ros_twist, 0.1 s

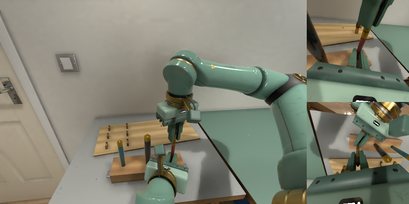R 405 -296 976, 2 0 -100, 22 97 1, 12. L 404 -294 885, 51 -78 -36, -84 -54 0, 9. Base. Head -38 27. Camera 206 -57 1255, 70 -55 -46, -61 -79 0

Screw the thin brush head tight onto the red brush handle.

right_twist: {linear: {x: -0.001, y: 0.000, z: -0.004}, angular: {x: 0.06, y: 0.01, z: -2.18}}
right_gripper: {position: 0.009}
left_twist: {linear: {x: 0.000, y: 0.000, z: 0.000}, angular: {x: 0.00, y: 0.00, z: 0.00}}
left_gripper: {position: 0.000}
cmd_vel: {linear: {x: 0.000, y: 0.000}, angular: {z: 0.00}}
head: {pan: 0.00, tilt: 0.00}
